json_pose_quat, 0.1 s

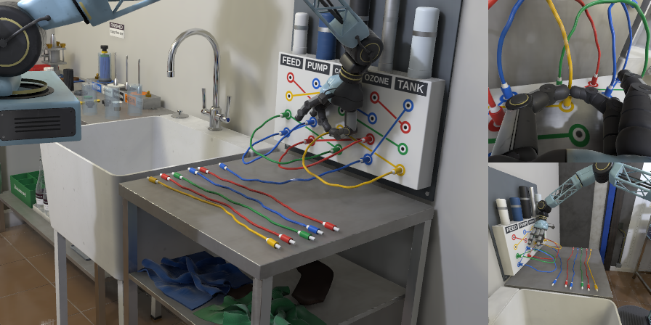R 894 126 996, -1 39 -92, -30 88 37, 0, tips 0 -12 161, 30 95 176, 0 10 162, -30 95 176. Base. Camera -33 -1335 1436, 40 87 -30, 91 -40 5
{"arm": {"position": [0.894, 0.126, 0.996], "rotation": [0.023, -0.150, 0.969, 0.196], "gripper": 0.000, "thumb": [0.000, -0.012, 0.161], "index": [0.030, 0.095, 0.176], "middle": [0.000, 0.010, 0.162], "ring": [-0.030, 0.095, 0.176]}, "base": [0.000, 0.000, 0.000]}

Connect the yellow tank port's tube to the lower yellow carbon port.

{"arm": {"position": [0.905, 0.128, 1.002], "rotation": [0.064, -0.167, 0.962, 0.206], "thumb": [0.000, 0.013, 0.141], "index": [0.030, 0.094, 0.176], "middle": [0.000, -0.024, 0.134], "ring": [-0.030, 0.094, 0.176]}}
